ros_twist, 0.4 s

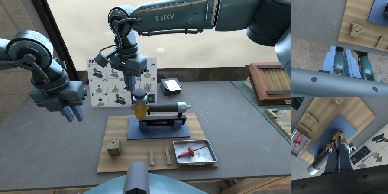R 469 31 316, -1 0 -100, 57 82 0, 4. L 366 201 288, 1 -1 -100, -1 -100 1, 19. Base. Head -3 42. Camera 113 -5 592, 74 -4 -67, -5 -100 0

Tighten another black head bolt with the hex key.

right_twist: {linear: {x: 0.001, y: -0.003, z: 0.000}, angular: {x: 0.02, y: 0.00, z: 2.03}}
right_gripper: {position: 0.000}
left_twist: {linear: {x: 0.000, y: 0.000, z: 0.000}, angular: {x: 0.00, y: 0.00, z: 0.00}}
left_gripper: {position: 0.019}
cmd_vel: {linear: {x: 0.000, y: 0.000}, angular: {z: 0.000}}
head: {pan: 0.00, tilt: 0.00}
